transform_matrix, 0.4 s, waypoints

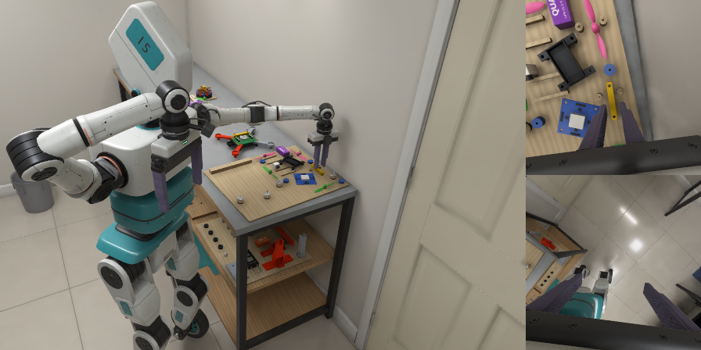R 318 -194 403, 0 0 -100, 0 -100 0, 128. L 398 684 49, 0 0 -100, 59 81 0, 27. Base. Camera 881 -875 1020, -37 75 -54, 89 46 3
right matrix: 1.000 0.000 0.000 0.318 0.000 -1.000 0.001 -0.194 0.000 -0.001 -1.000 0.403; gripper: 0.128
left matrix: -0.807 0.591 -0.003 0.398 0.591 0.807 0.003 0.684 0.004 0.001 -1.000 0.049; gripper: 0.027
base: 0.000 0.000 0.000

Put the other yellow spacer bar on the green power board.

right matrix: 1.000 0.000 0.000 0.319 0.000 -1.000 0.001 -0.193 0.000 -0.001 -1.000 0.404
left matrix: -0.796 0.605 0.000 0.398 0.605 0.796 0.001 0.683 0.001 0.001 -1.000 0.032
